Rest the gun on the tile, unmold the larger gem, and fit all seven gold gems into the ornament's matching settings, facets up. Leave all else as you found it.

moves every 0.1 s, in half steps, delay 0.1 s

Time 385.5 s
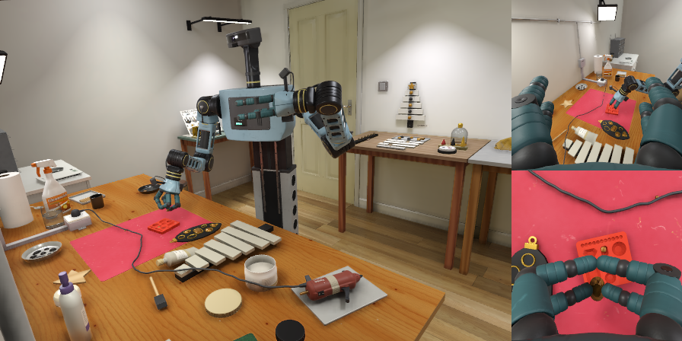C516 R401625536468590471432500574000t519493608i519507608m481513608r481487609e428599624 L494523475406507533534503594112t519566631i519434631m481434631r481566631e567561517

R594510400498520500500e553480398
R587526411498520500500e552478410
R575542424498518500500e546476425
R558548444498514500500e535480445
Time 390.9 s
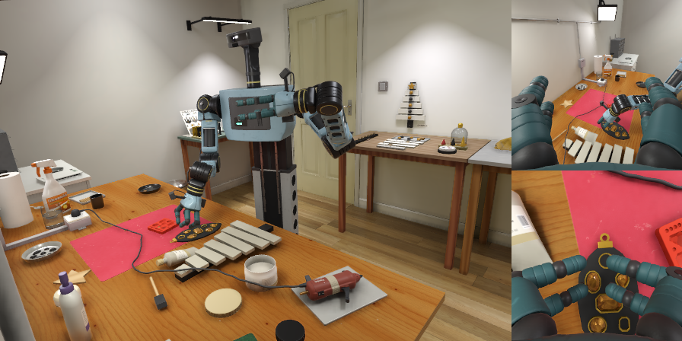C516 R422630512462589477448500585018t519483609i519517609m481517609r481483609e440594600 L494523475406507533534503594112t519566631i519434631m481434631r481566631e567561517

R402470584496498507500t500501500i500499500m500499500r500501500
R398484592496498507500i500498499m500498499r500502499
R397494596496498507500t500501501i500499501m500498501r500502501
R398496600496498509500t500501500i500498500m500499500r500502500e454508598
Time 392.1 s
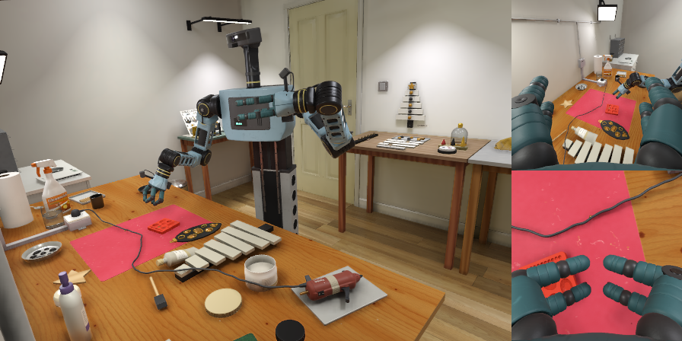C516 R375624558453582467444501583012t519486609i519514609m481515609r481486610e421595649 L494523475406507533534503594112t519566631i519434631m481434631r481566631e567561517

R424498619496498509500e510450599
R428496620496498509500e517448595
R430496622496498509500e523446588
R431496623496498509500e527444579
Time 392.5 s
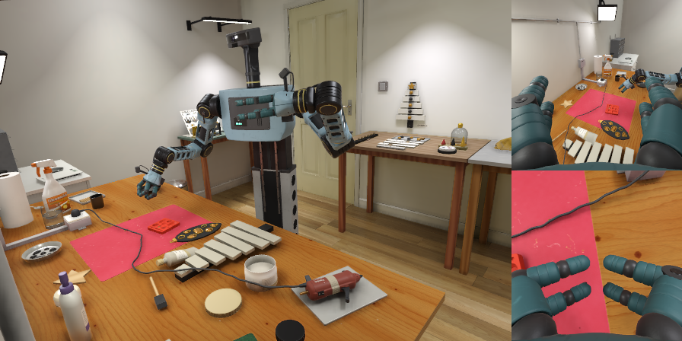C516 R362623577450579464442501582012t519486609i519514609m481515609r481486610e422587666 L494523475406507533534503594112t519566631i519434631m481434631r481566631e567561517

R435498626496500509500e531442572
R438498629496500507500
R442498630496500507500e538450555
R444498630496498507500e548470537
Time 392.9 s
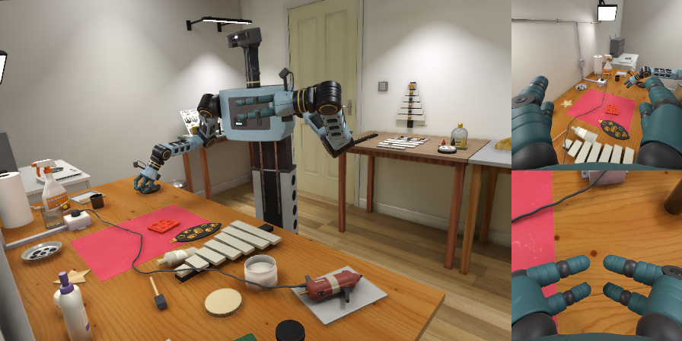C516 R351623597447576461441501581012t519486609i519514609m481515609r481486610e427577679 L494523475406507533534503594112t519566631i519434631m481434631r481566631e567561517

R448498631496498509500e557490519
R451498634496498509500e556504506
R455500635496500509500e553514495
R460508634496498509500e544528482
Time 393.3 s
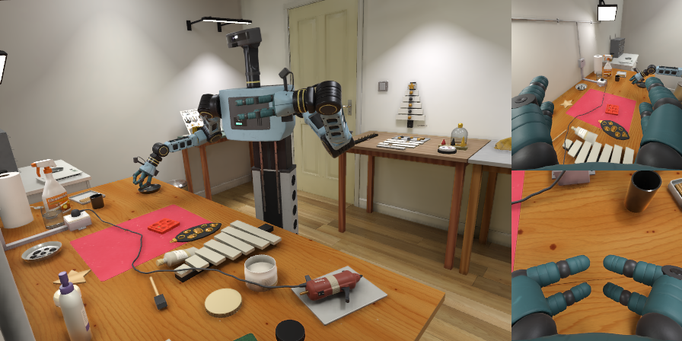C516 R341623619445572458440501580012t519486609i519514609m481515609r481486610e435573684 L494523475406507533534503594112t519566631i519434631m481434631r481566631e567561517

R465524621496498509500e531532477
R473540607496498507500e514526479
R479544581497498505500e502516486
R485538560e496510491
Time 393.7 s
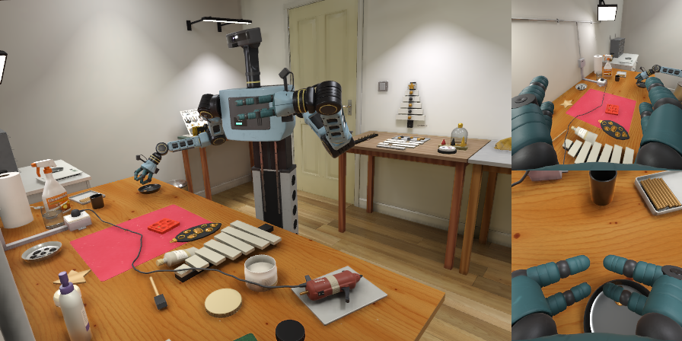C516 R335626639443569455439501579012t519486609i519514609m481515609r481486610e440577682 L494523475406507533534503594112t519566631i519434631m481434631r481566631e567561517

R491524537499500504500e495506495
R497512518
R500504506
hold
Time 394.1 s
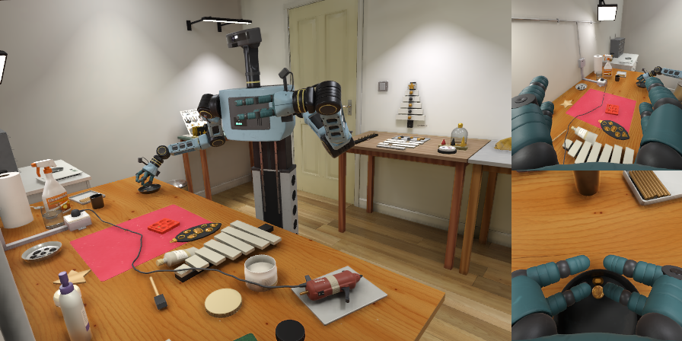C516 R333631647442567454438500579012t519486609i519514609m481515609r481486610e439578680 L494523475406507533534503594112t519566631i519434631m481434631r481566631e567561517

hold
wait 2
R502498500
R504498499
hold
